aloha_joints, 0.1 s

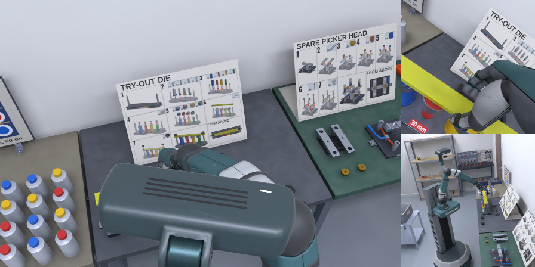R joints -59 14 112 19 19, 316 476 183, -17 10 -98, 72 69 -6, 44, tips 15 17 124, 21 76 125, 4 76 125. Torso joints 625. Base. Camera -201 78 1166, 56 30 -77, 46 -89 -1
[-1.030, 0.244, 1.955, 0.329, 0.332, 0.46, 0.015, 0.017, 0.124, 0.021, 0.076, 0.125, 0.004, 0.076, 0.125, 0.625, 0.000, 0.000, 0.000]

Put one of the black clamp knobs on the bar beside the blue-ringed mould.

[-0.986, 0.184, 1.930, 0.416, 0.323, 0.53, 0.015, 0.014, 0.124, 0.021, 0.080, 0.125, 0.004, 0.080, 0.125, 0.625, 0.000, 0.000, 0.001]
